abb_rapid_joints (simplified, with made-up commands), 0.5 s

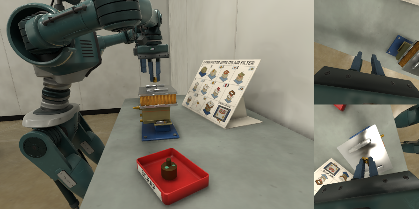R joints 96 39 -86 116 -83 95 2, 386 -126 217, 0 -1 -100, -96 26 0, 13. L joints 107 48 -94 126 -76 90 -91, 346 155 232, 0 0 -100, 19 -98 0, 28. Torso joints 398. Base. Camera 342 -826 295, 6 97 -25, 100 -8 -5
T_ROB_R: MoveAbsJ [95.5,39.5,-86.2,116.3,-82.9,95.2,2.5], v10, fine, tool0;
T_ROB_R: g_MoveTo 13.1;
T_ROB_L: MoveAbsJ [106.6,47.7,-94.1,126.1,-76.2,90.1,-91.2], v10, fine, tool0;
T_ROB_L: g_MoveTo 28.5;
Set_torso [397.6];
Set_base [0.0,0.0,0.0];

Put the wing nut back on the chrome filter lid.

T_ROB_R: MoveAbsJ [95.2,38.4,-86.5,115.7,-83.5,94.9,2.9], v10, fine, tool0;
T_ROB_R: g_MoveTo 7.5;
